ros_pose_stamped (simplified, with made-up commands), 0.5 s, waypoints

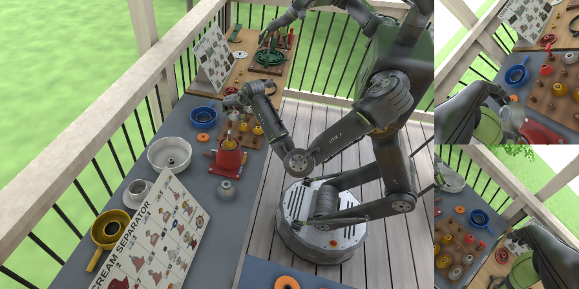R 478 -177 391, -1 0 -100, 96 26 -1, 96, tips 15 -12 123, 21 106 124, 4 106 125, -13 107 122, -28 104 102. L 529 174 231, 1 -1 -100, -87 49 -1, 55, tips 15 -11 125, 24 -82 126, 6 -80 126, -10 -41 65, -21 -39 58. Base. Camera 248 1006 964, 28 -64 -72, -92 -39 -1
right_pose: {position: {x: 0.4779, y: -0.1773, z: 0.3909}, orientation: {x: -0.607, y: -0.795, z: 0.001, w: 0.006}}
right_gripper: {position: 0.0960}
right_thumb: {thumb_x: 0.0150, thumb_y: -0.0120, thumb_z: 0.1231}
right_index: {index_x: 0.0211, index_y: 0.1056, index_z: 0.1242}
right_middle: {middle_x: 0.0040, middle_y: 0.1063, middle_z: 0.1253}
right_ring: {ring_x: -0.0125, ring_y: 0.1067, ring_z: 0.1216}
right_little: {little_x: -0.0281, little_y: 0.1044, little_z: 0.1022}
left_pose: {position: {x: 0.5290, y: 0.1736, z: 0.2311}, orientation: {x: 0.503, y: -0.864, z: 0.008, w: 0.000}}
left_gripper: {position: 0.0547}
left_thumb: {thumb_x: 0.0149, thumb_y: -0.0110, thumb_z: 0.1246}
left_index: {index_x: 0.0238, index_y: -0.0817, index_z: 0.1257}
left_middle: {middle_x: 0.0061, middle_y: -0.0798, middle_z: 0.1256}
left_ring: {ring_x: -0.0096, ring_y: -0.0406, ring_z: 0.0647}
left_little: {little_x: -0.0209, little_y: -0.0391, little_z: 0.0584}
base: {forward: 0.0000, left: 0.0000, turn_left: 0.000}

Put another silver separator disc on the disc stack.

right_pose: {position: {x: 0.4778, y: -0.1766, z: 0.3911}, orientation: {x: -0.607, y: -0.794, z: 0.002, w: 0.005}}
left_pose: {position: {x: 0.5271, y: 0.2494, z: 0.2111}, orientation: {x: 0.530, y: -0.848, z: 0.005, w: 0.002}}
left_gripper: {position: 0.0522}
left_thumb: {thumb_x: 0.0148, thumb_y: -0.0128, thumb_z: 0.1246}
left_index: {index_x: 0.0237, index_y: -0.0809, index_z: 0.1257}
left_middle: {middle_x: 0.0061, middle_y: -0.0786, middle_z: 0.1255}
left_ring: {ring_x: -0.0098, ring_y: -0.0400, ring_z: 0.0654}
left_little: {little_x: -0.0207, little_y: -0.0391, little_z: 0.0583}
